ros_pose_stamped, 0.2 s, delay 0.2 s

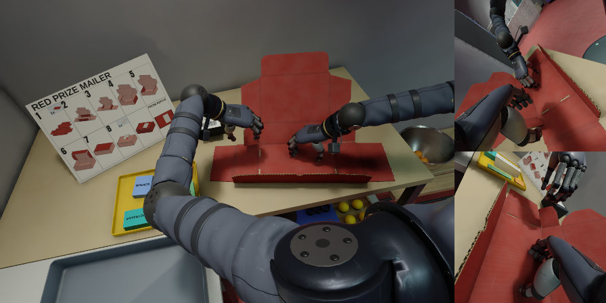R 530 -3 17, 1 0 -100, 67 74 1, 61, tips 10 7 124, 20 84 125, 4 81 125, -13 84 122, -28 86 109. L 597 175 114, 19 -11 -98, 27 96 -5, 54, tips 15 -13 124, 21 -81 125, 4 -82 125, -13 -82 122, -28 -84 109. Base. Camera 7 307 739, 66 -8 -75, -26 -96 -13
right_pose: {position: {x: 0.5301, y: -0.0033, z: 0.0166}, orientation: {x: 0.361, y: 0.933, z: 0.001, w: 0.006}}
right_gripper: {position: 0.0608}
right_thumb: {thumb_x: 0.0102, thumb_y: 0.0067, thumb_z: 0.1237}
right_index: {index_x: 0.0204, index_y: 0.0838, index_z: 0.1247}
right_middle: {middle_x: 0.0037, middle_y: 0.0812, middle_z: 0.1247}
right_ring: {ring_x: -0.0127, ring_y: 0.0835, ring_z: 0.1220}
right_little: {little_x: -0.0276, little_y: 0.0857, little_z: 0.1095}
left_pose: {position: {x: 0.5965, y: 0.1755, z: 0.1144}, orientation: {x: 0.131, y: 0.985, z: -0.041, w: 0.102}}
left_gripper: {position: 0.0537}
left_thumb: {thumb_x: 0.0146, thumb_y: -0.0127, thumb_z: 0.1242}
left_index: {index_x: 0.0209, index_y: -0.0812, index_z: 0.1254}
left_middle: {middle_x: 0.0038, middle_y: -0.0816, middle_z: 0.1252}
left_ring: {ring_x: -0.0126, ring_y: -0.0820, ring_z: 0.1217}
left_little: {little_x: -0.0278, little_y: -0.0841, little_z: 0.1095}
base: {forward: 0.0000, left: 0.0000, turn_left: 0.000}

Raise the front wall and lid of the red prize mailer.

right_pose: {position: {x: 0.5263, y: -0.0061, z: 0.0024}, orientation: {x: 0.302, y: 0.953, z: 0.000, w: 0.000}}
right_gripper: {position: 0.0450}
right_thumb: {thumb_x: 0.0149, thumb_y: 0.0149, thumb_z: 0.1247}
right_index: {index_x: 0.0213, index_y: 0.0828, index_z: 0.1257}
right_middle: {middle_x: 0.0039, middle_y: 0.0817, middle_z: 0.1248}
right_ring: {ring_x: -0.0122, ring_y: 0.0831, ring_z: 0.1221}
right_little: {little_x: -0.0273, little_y: 0.0852, little_z: 0.1094}
left_pose: {position: {x: 0.5743, y: 0.1793, z: 0.1132}, orientation: {x: 0.066, y: 0.992, z: -0.032, w: 0.105}}
left_gripper: {position: 0.0539}
left_thumb: {thumb_x: 0.0148, thumb_y: -0.0124, thumb_z: 0.1242}
left_index: {index_x: 0.0209, index_y: -0.0814, index_z: 0.1254}
left_ring: {ring_x: -0.0126, ring_y: -0.0824, ring_z: 0.1217}
left_little: {little_x: -0.0269, little_y: -0.0835, little_z: 0.1094}
